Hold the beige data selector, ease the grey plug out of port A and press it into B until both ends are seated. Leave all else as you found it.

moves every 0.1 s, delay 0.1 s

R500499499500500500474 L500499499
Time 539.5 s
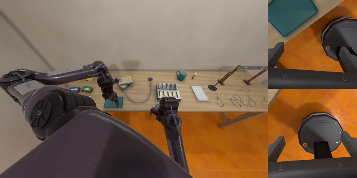C552 R541649302500600500576500435110e547624216 L460646336500600500576500434110e395564306

R500499501501500499500 L502504503504501495500
R499500504503499497500 L505511511509502489500
R496500509507497495500 L506517524513504485500e492534453
R493499516511495492500 L507521538514506484500e502548455
R492499521513493490500 L509520546513508487500e512546475
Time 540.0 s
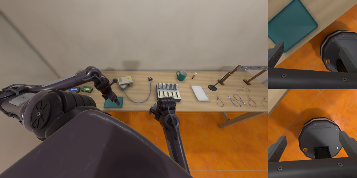C552 R540648307508599510578500438089e551623217 L462653347520597515571496430110e393578289

R492501524514491490500 L510516550510509492500e514527504
R492501525514489492500 L510511550507509497500
R491500524513487493500 L510507549504509500500
R490500522513486494500 L508503544502508503500
R491500519512487495500 L507500540501507504500
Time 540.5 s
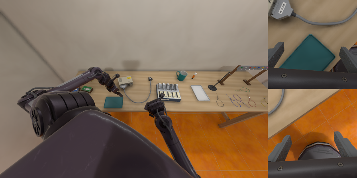C552 R535649319518592534589500454084e560621220 L467660371529593521559500419110e399584298

R492500517510488496500 L506498535499507505500
R492500514509489497500 L505496530499506505500
R493500512507490498500 L503496526499504505500e522496529
R493499511506490498500 L503497523498504505500e525505524
R492500512507490499500 L504496524498504505500
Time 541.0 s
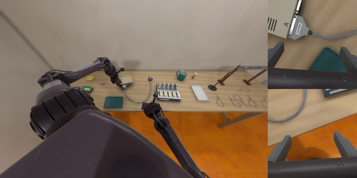C552 R530649329514583553597500476084e568619222 L470659391521596515549503413110e412578321

R492501512507489499500 L506496525497505505500
R493501513506488499500 L507495526496506506500e547517525
R493500513506488500500 L508494526496506506500e551512525
R493500510505490500500 L508496521496505505500e547502523
R493500507504491500500 L506496517497504505500
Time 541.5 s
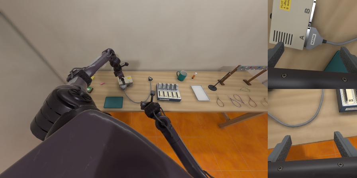C552 R526650336503577564600500496084e569618222 L473658405513599506540500408110e434583333

R493500507504491500500 L505495515497503504500
R494500507504492501500 L504495516497503504500
R495500507503492500500 L504495518498503504500
R496500506502493500500 L502493519499502504500e545472515
R497500505502494500500 L503496511498503503500e534477509
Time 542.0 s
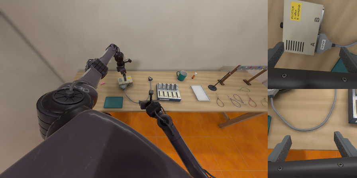C552 R523651340492573568599500512084e568618223 L475655416506600500534498406110e456572343

R496500504502494501500 L507501503497504503500e518492503
R495499503502494501500 L504499504497503503500e505507498
R495500503501494500500 L500497506497501503500e504507498
R496500504501495500500 L500497507497501503500e508502499
R497500504501495500500 L502497511498502503500
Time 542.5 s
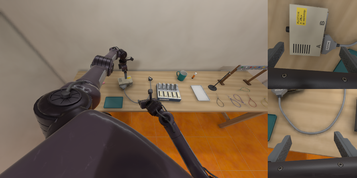C552 R521651343485571568598500522084e568618224 L477655420501600494530493405110e461571344

R498501503501495500500 L503497507498502502500
R498500501501496500500 L502497500498501501500
hold
hold
hold
